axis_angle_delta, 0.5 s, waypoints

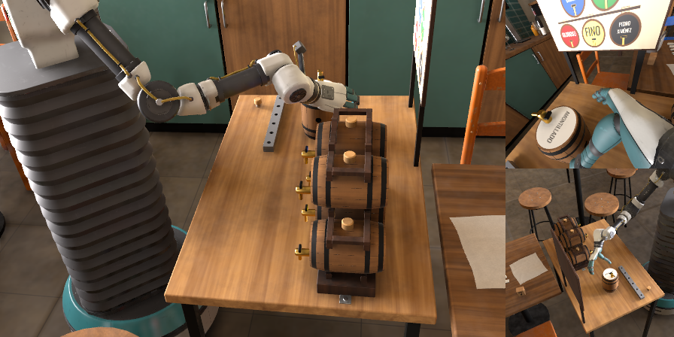R 592 -365 149, 31 64 -70, 86 -50 -8, 96, tips 15 -22 118, 21 115 119, 4 116 120, -13 117 116, -28 112 97. Base. Camera -124 -1454 918, 31 73 -60, 88 -46 -10

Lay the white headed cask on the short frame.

position: -2.8 -1.2 -3.1; rotation: 0.76 -0.64 -0.06 24.4; thumb: 0.0 -0.1 0.0; index: 0.0 -0.1 0.0; middle: 0.1 0.0 0.0; little: 0.0 0.1 -0.1
base: 0.0 0.0 0.0
